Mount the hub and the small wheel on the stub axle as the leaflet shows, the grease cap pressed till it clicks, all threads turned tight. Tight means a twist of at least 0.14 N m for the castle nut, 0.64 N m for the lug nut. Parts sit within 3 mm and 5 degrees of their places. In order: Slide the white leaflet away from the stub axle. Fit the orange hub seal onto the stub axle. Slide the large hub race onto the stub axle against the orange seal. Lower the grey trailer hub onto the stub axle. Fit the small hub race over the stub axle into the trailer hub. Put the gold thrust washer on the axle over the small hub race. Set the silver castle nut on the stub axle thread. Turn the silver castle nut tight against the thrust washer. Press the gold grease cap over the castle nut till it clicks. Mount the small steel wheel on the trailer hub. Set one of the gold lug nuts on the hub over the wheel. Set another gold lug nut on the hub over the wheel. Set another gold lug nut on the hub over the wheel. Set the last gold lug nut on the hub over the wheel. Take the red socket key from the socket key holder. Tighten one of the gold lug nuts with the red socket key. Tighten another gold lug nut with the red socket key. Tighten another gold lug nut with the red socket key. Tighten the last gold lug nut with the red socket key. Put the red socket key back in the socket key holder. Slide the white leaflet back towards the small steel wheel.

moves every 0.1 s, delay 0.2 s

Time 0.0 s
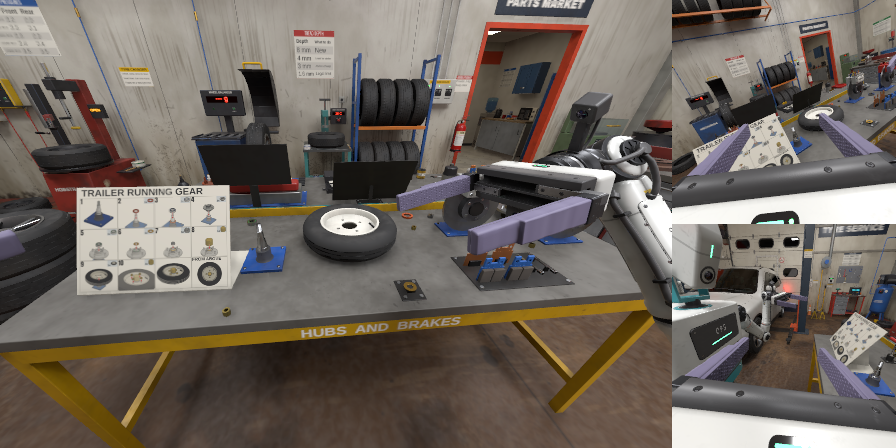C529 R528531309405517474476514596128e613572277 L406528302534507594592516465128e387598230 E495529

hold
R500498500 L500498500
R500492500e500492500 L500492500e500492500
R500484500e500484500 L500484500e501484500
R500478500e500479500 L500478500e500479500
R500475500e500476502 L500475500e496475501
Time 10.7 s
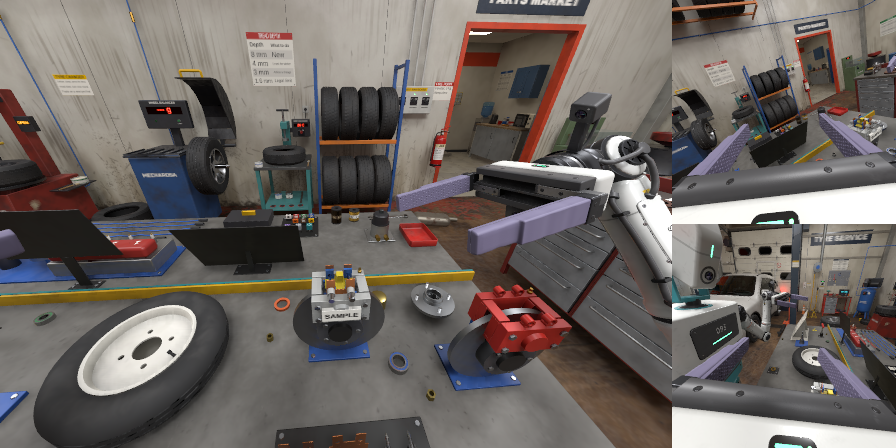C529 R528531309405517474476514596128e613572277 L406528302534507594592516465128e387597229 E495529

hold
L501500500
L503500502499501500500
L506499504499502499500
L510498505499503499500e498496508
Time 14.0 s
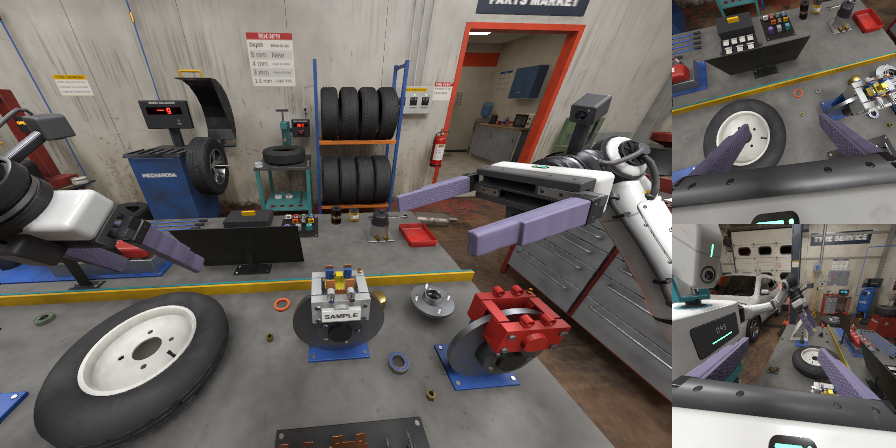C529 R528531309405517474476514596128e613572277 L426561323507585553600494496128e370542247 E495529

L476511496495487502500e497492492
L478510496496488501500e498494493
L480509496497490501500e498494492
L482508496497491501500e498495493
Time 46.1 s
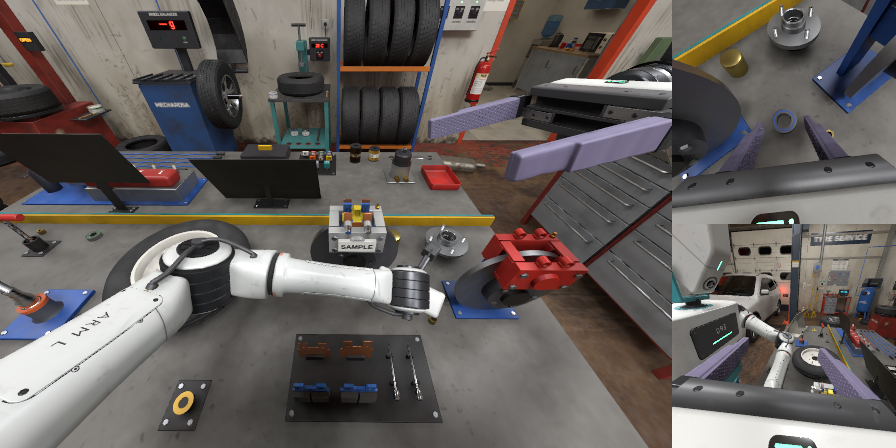C543 R535526309403517482484514598128e617566270 L547635328528584547586501449074e455566294 E500543

L502506503
hold
hold
hold
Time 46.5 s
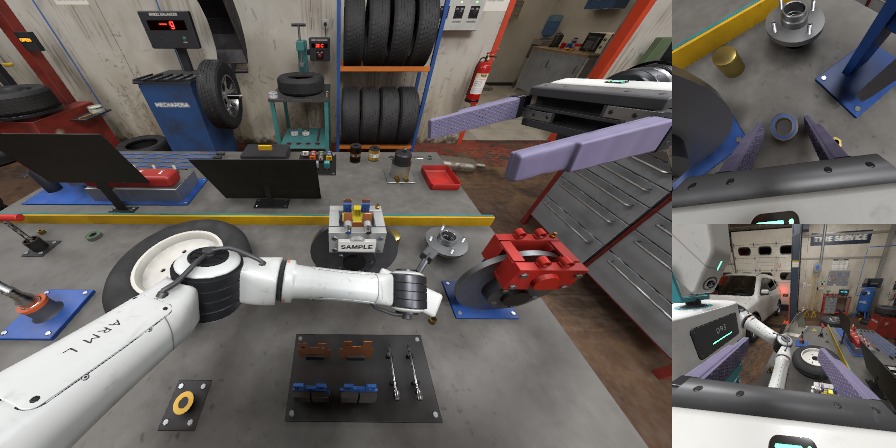C543 R535526309403517482484514598128e617566270 L549640331528583548586500449074e457569293 E500543

hold
L500500501500500500460
L500500501500500500460
L500500500500500500460
hold
L500500500500500500460
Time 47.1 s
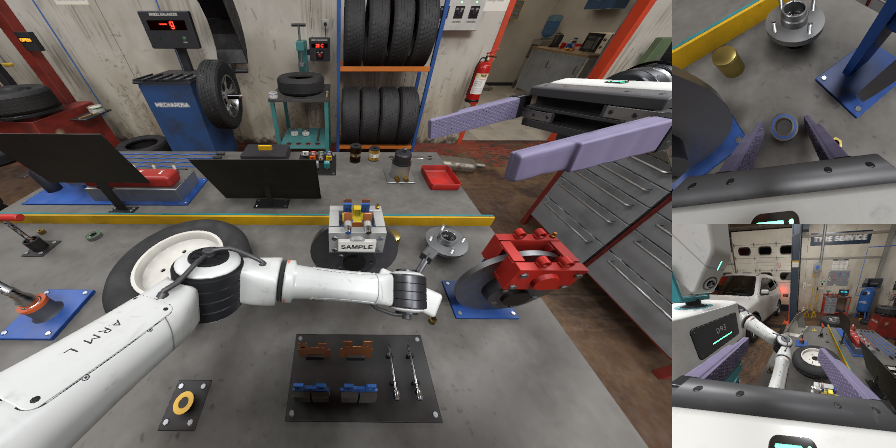C543 R535526309403517482484514598128e617566270 L549640331528583548586500449074e457569293 E500543

L500500500500500500460
L500500500500500500490
L500500500500500500490
L500500500500500500490
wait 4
L498491498
L496481495e493489506
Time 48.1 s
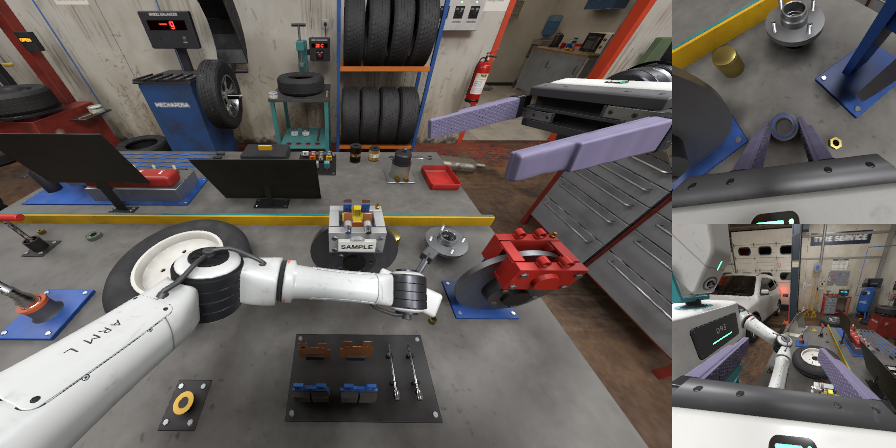C543 R535526309403517482484514598128e617566270 L549640331529583548586500449050e457569293 E500543

L490470490499499500500e487484509
L481463484498498500500e480483510
L469465478496495499500e471486509
L459470473494493499500
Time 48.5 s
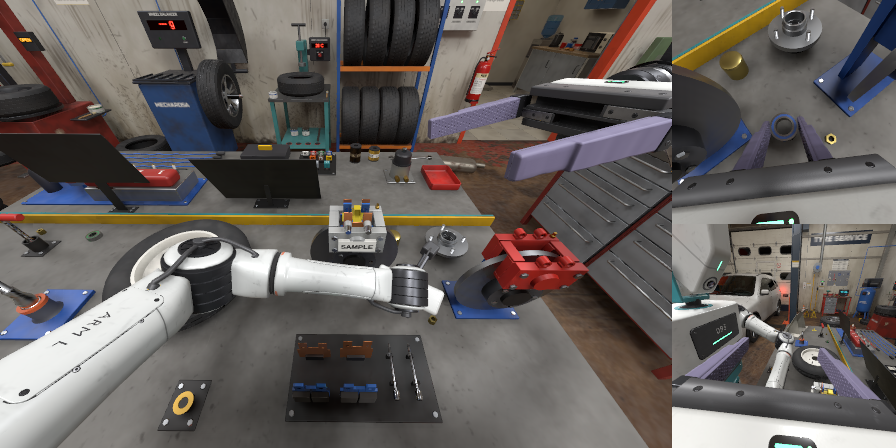C543 R535526309403517482484514598128e617566270 L547632328528583548586500449050e453565295 E500543

L453473471493492500500
L452475471493492500500
L451476471493492500500
L450477472493491500500
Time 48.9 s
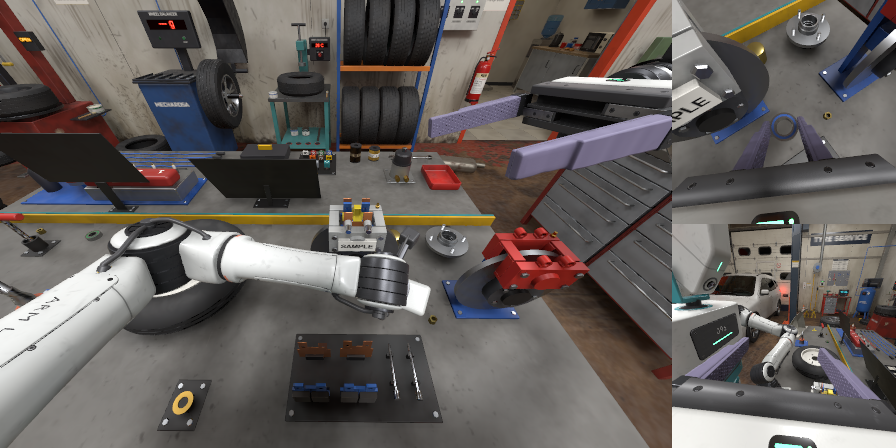C543 R535525309403517482484514598128e617566270 L530618317526586544590495457050e439559298 E500543

L447480478494490500500
L444484485496489501500e458490491
L441490496499486503500e461489489
L439495506502483506500
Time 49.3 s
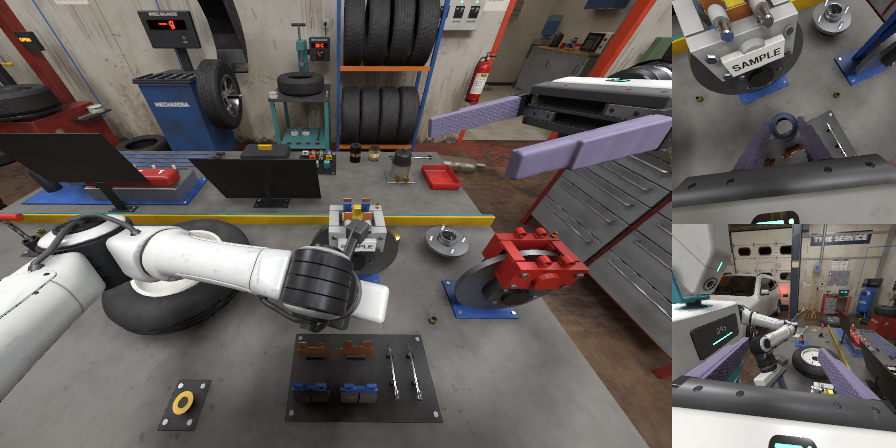C543 R535525309403517482484514598128e617566270 L505607305521590539595490472050e416555295 E500543

L438500514504482507500
L438503520505481507500
L438505522504481507500
L439504522505482507500
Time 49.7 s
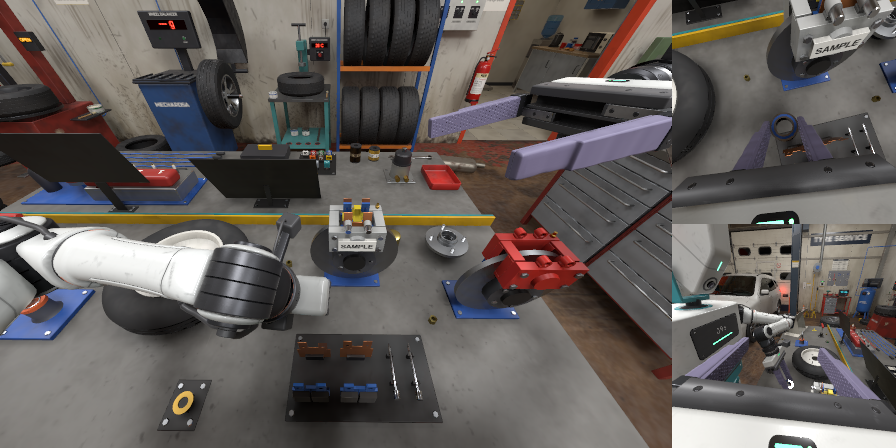C543 R535525309403517482484514598128e617566270 L479605308503589545600498496050e401553288 E500543

L439503521505482507500e471494479
L439503519505482507500e473493479
L438501516505482507500e475494478
L437499513505482507500e477495477
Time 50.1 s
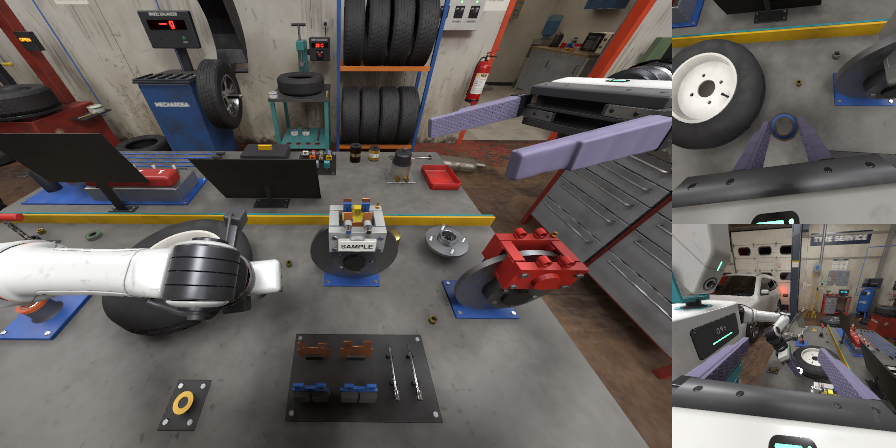C543 R535525309403517482484514598128e617566270 L455607317484586549598506521050e390552281 E500543

L437497508504481506500e478495476
L437496503503481504500e478493473
L438494499501482502500e478490470
L438492495499482501500
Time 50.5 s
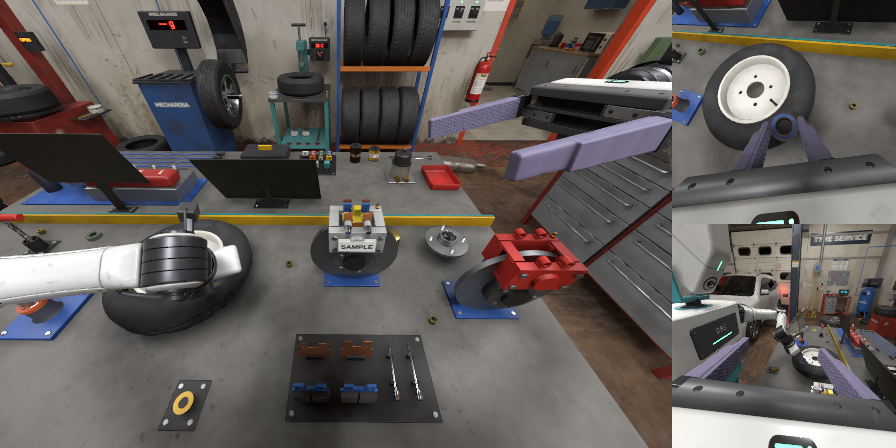C543 R535525309403517482484514598128e617566270 L423607322460580546585513551050e377548267 E500543

L440489490498483501500
L441488487498483501500
L441487485499483500500
L441487484499483500500
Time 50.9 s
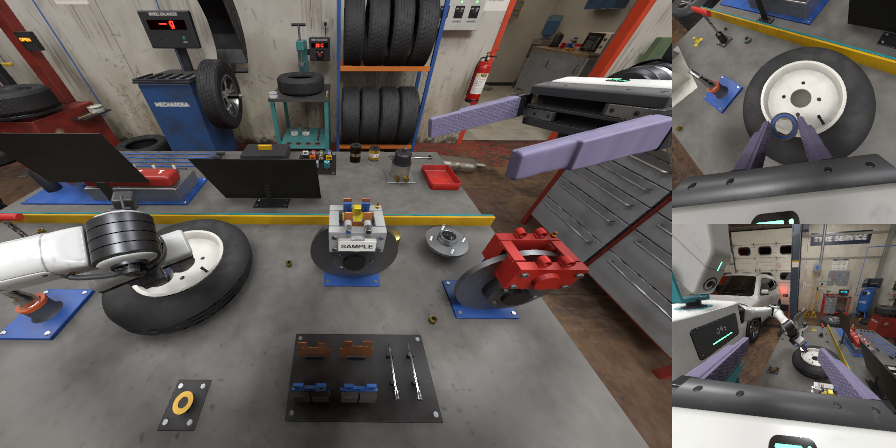C543 R535525309403517482484514598128e617566270 L399604320450580534571515569050e371545256 E500543

L441488486499483500500
L442489489499484500500
L442491493501487499500
L441492497503490499500
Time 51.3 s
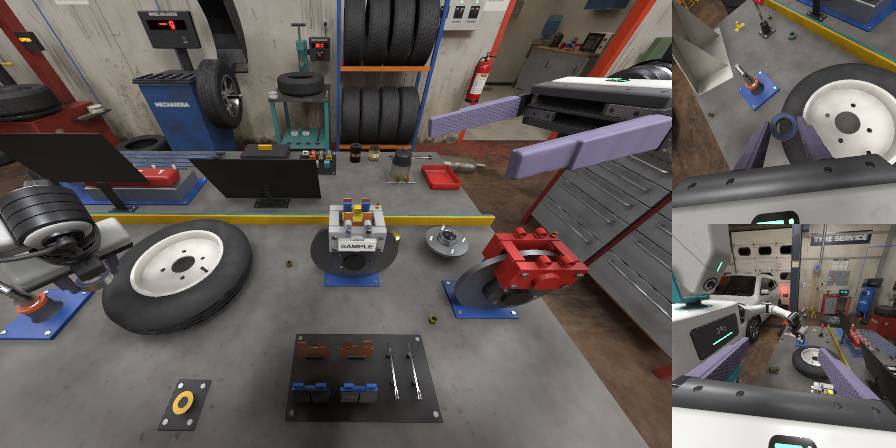C543 R535525309403517482484514598128e617566270 L370598313443581516547516587050e365540239 E500543

L441494501504492499500
L441495505506494498500
L441497507507495498500
L443498508506495498500
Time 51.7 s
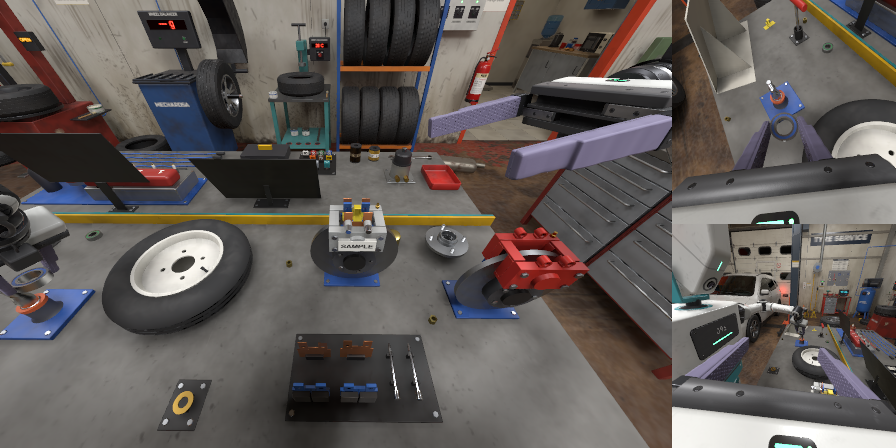C543 R535525309403517482484514598128e617566270 L343595312444582511534511593050e363538231 E500543

L451504508505496498500
L462511507505498499500
L478515505503499500500
L491516503
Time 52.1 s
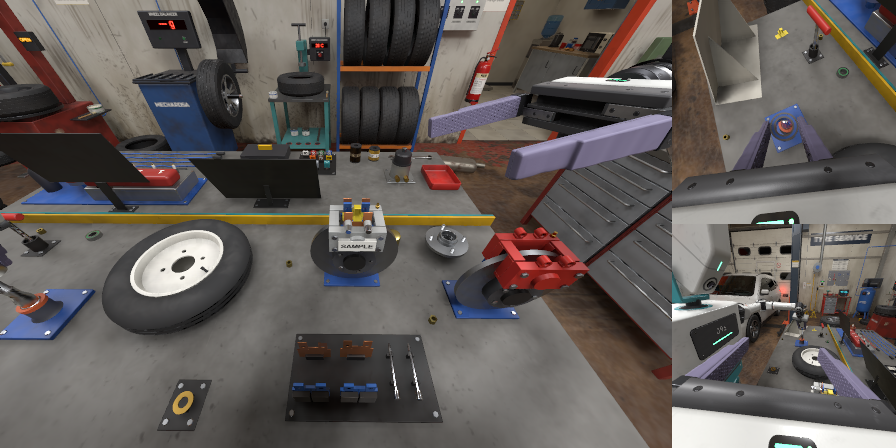C543 R535525309403517482484514598128e617566270 L322595314446583513527503596050e363538230 E500543

L499510502
hold
hold
hold
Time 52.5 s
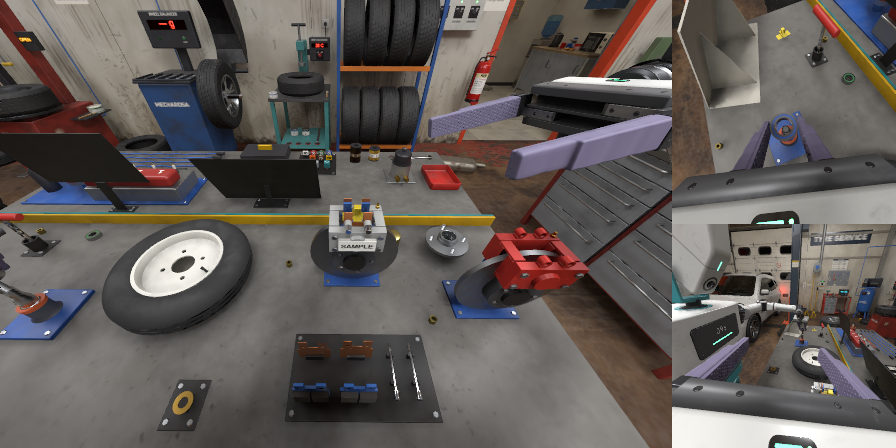C543 R535525309403517482484514598128e617566270 L316601315446583515526500596050e363539231 E500543

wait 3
L500505501
L501511501
L501519500
L500526500
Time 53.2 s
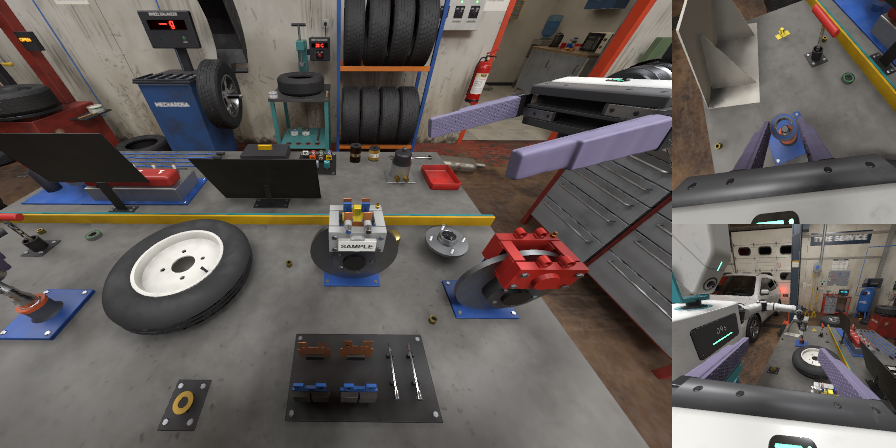C543 R535525309403517482484514598128e617566270 L316603316446583515527500596050e363539232 E500543

L500529500
L501529500
L500523500
L500516500501500500500
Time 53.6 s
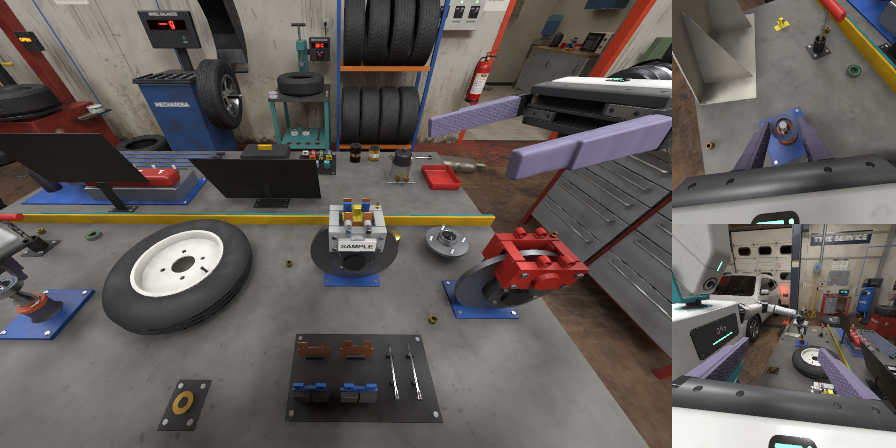C543 R535525309403517482484514598128e617566270 L316614316446583515527500596050e364541234 E500543

L501513500e500500503
L501511500e500500504
L500509500e500501504
L500508500e500501503
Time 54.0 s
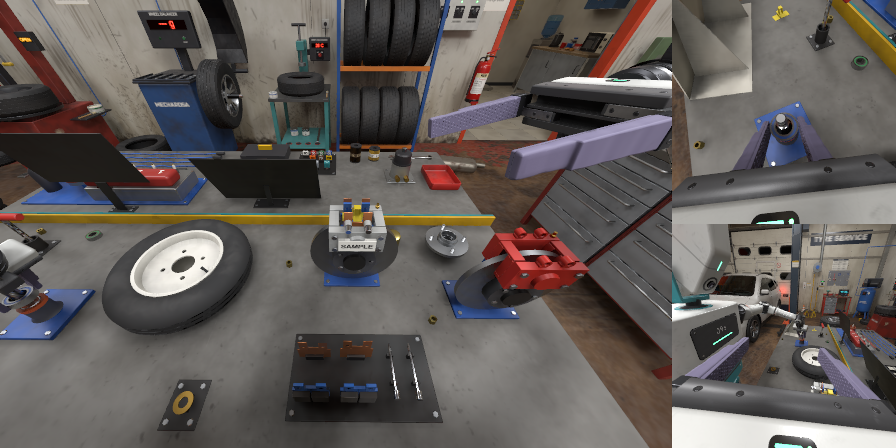C543 R535526309403517482484514598128e617566270 L316622316446583515527499596050e364542235 E500543

L500504500
hold
hold
L500501501500500500515
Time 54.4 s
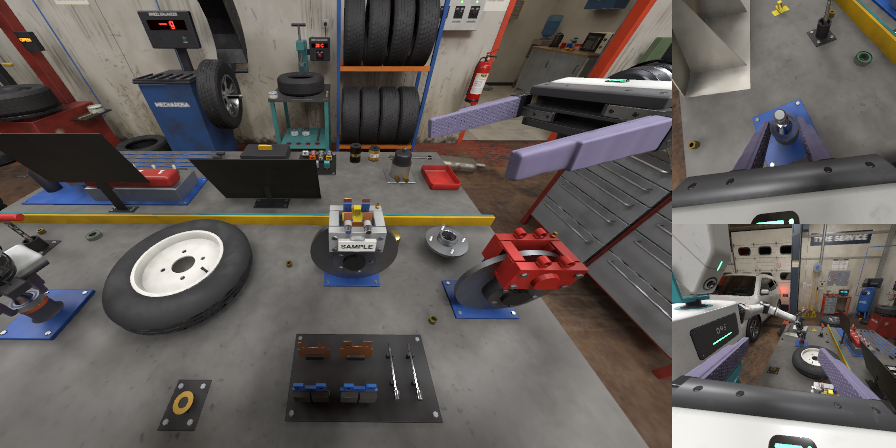C543 R535525309403517482484514598128e617566270 L316625316446583515527499596050e364542236 E500543

hold
hold
hold
hold
L500500499
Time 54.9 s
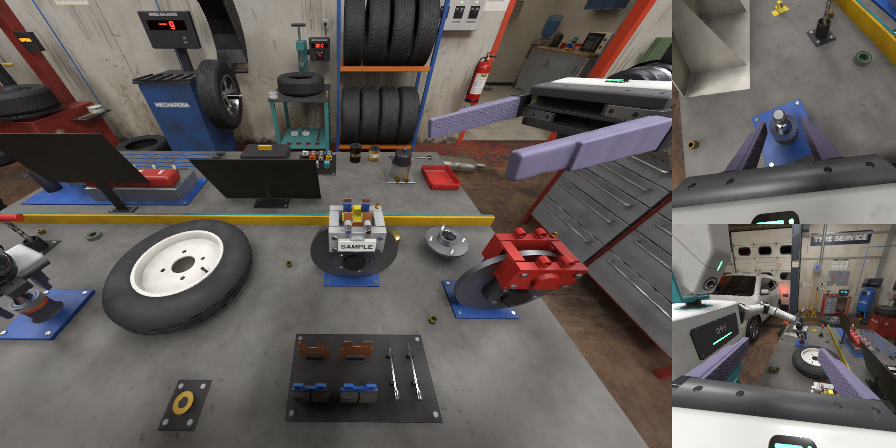C543 R535525309403517482484514598128e617566270 L316625316446583515527500596065e364542236 E500543

hold
hold
hold
L500494500
L500486500
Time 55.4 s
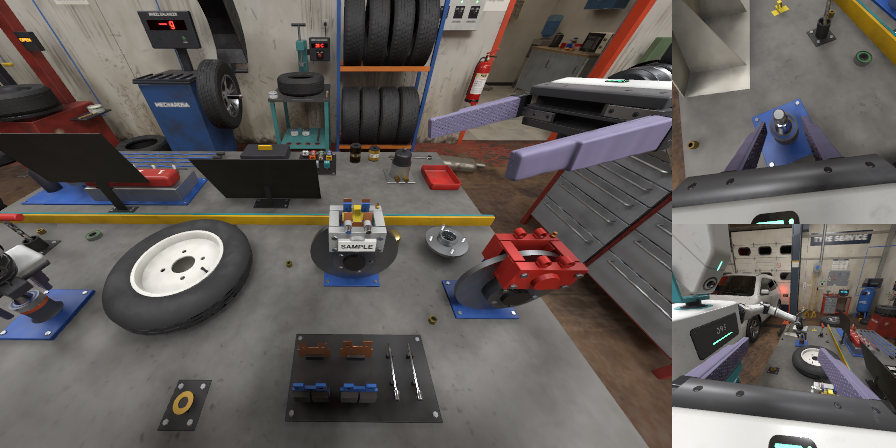C543 R535525309403517482484514598128e617566270 L316625316446583515527499596065e364542236 E500543

L500473500
L500463500
L503455501
L507453501499501500500
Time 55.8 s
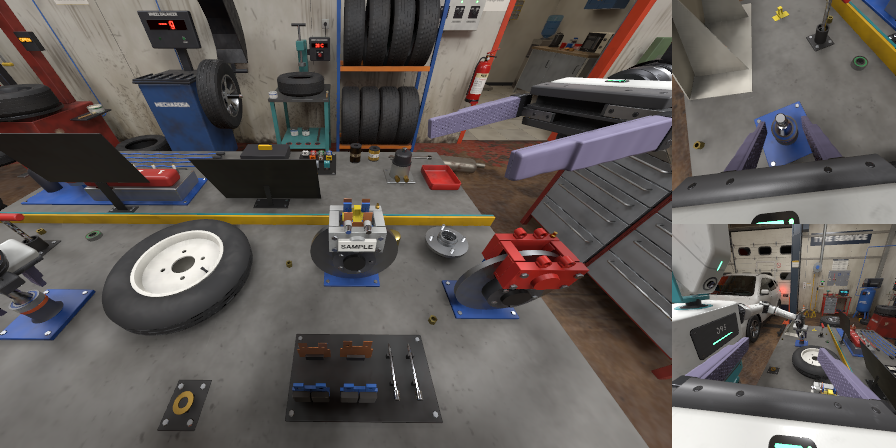C543 R535525309403517482484514598128e617566270 L316616316446583515527499596065e364540233 E500543

L521461503499507499500
L535471506499513498500
L544478507499515498500
L548482508499516499500
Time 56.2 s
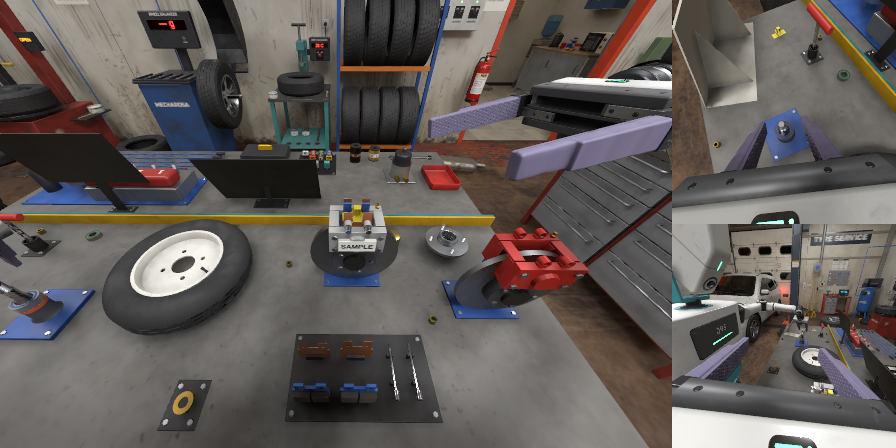C543 R535525309403517482484514598128e617566270 L321599316447583518531500595065e363538230 E500543

L550484509498517499500
L550485508498517498500
L551485508498517497500
L551484508499517497500
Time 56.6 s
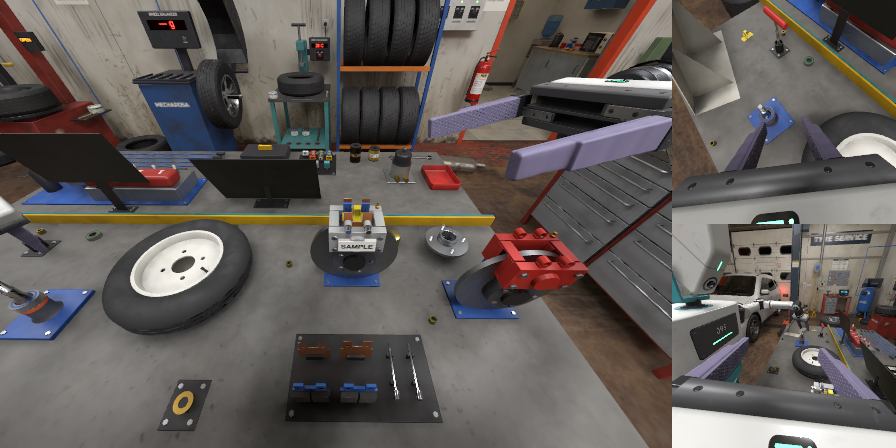C543 R535525309403517482484514598128e617566270 L344590320456585529556501583065e363537226 E500543

L551483509499517498500
L550484508498516498500
L550484508498516498500
L550484507498517498500
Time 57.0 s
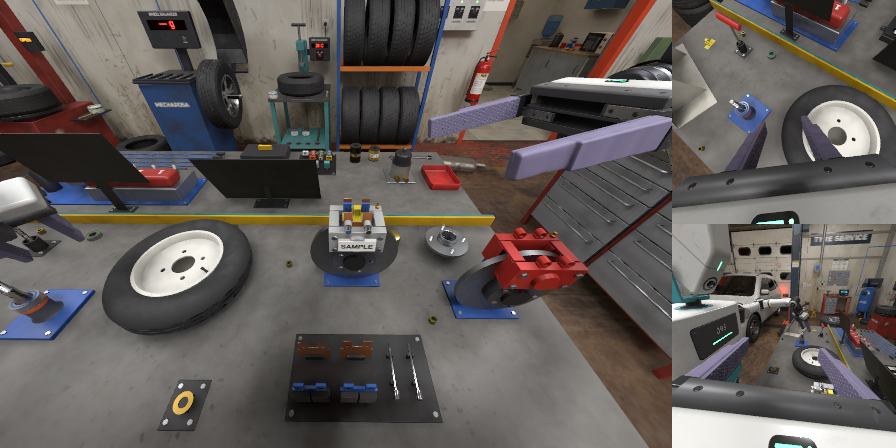C543 R535525309403517482484514598128e617566270 L367582324467586538576500565065e363537230 E500543

Re500500500 L551484507498517499500e503496521
L551484507498517499500
L551483507498517499500
L550484506497517499500
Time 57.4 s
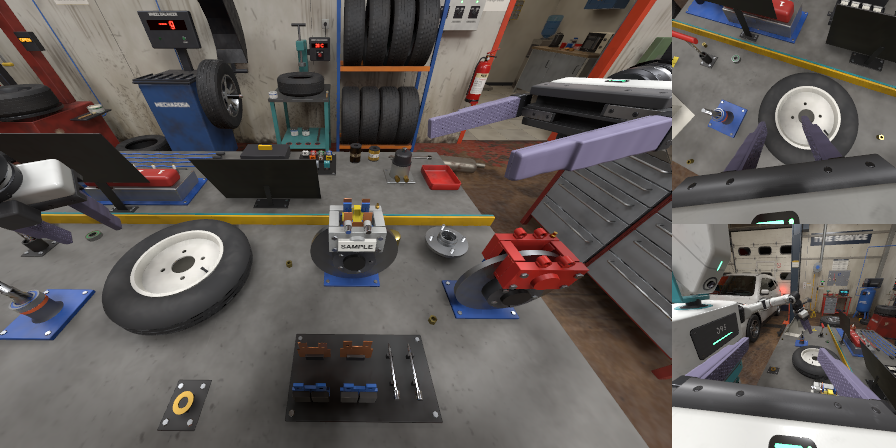C543 R535525309403517482484514598128e617566270 L386576327477588542588501547065e364536236 E500543

L550483506498517499500
L550483507498516499500
L546485506498515499500
L540487505498513499500
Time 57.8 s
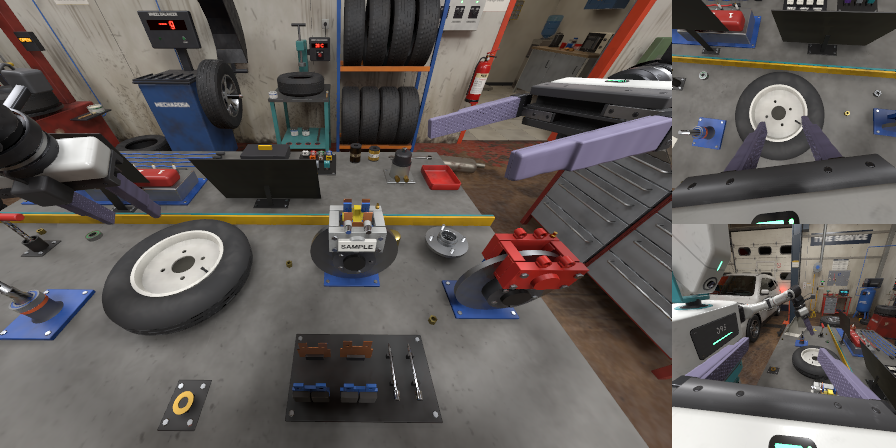C543 R535525309403517482484514598128e617566270 L409568330489589543598501522065e368534249 E500543

L529491503499510499500
L518494502500506499500
L507497501
L502499500500501500500
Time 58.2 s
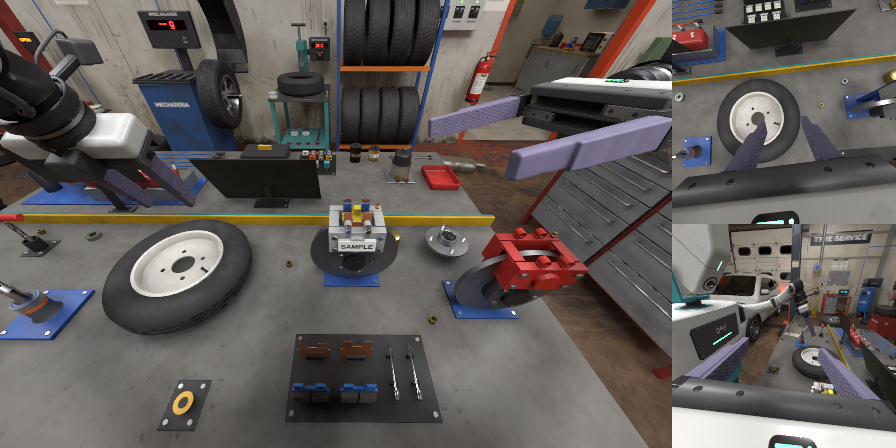C543 R535525309403517482484514598128e617566270 L427562332499591542600501502065e373532262 E500543

hold
hold
hold
B496500495
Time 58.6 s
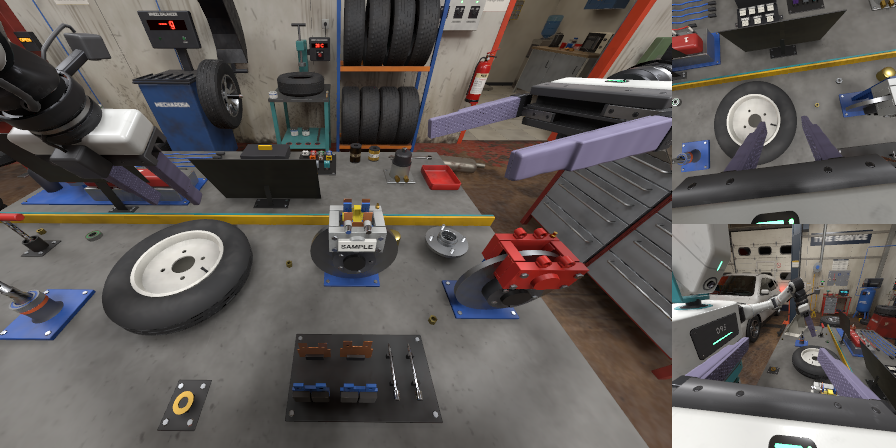C543 R535525309403517482484514598128e617566270 L428562332500591542600500500065e374532262 E500543

B490500486
L500500499 B483500476
R501499498 L501499499 B476501467
B469501458
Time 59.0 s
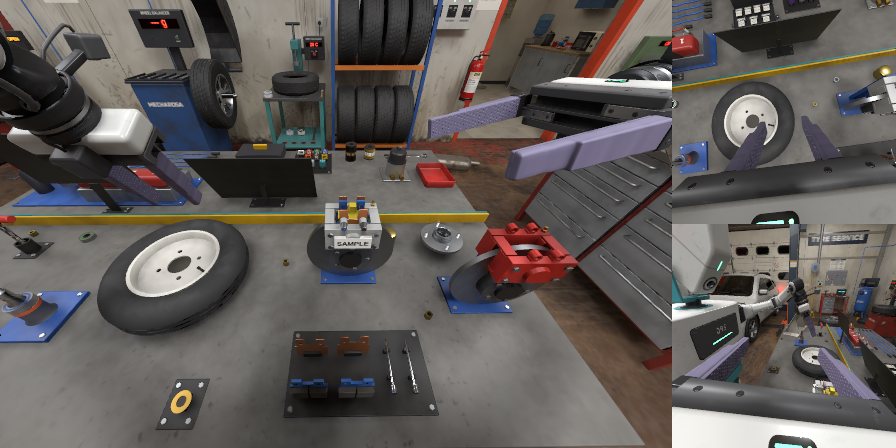C543 R535525309403517482484514598128e617566269 L428562332500591542600500500065e374532262 E500543

B463502450
R501500498 L501499499500500500500 B458502443
R501500499 B454503437
B450503431
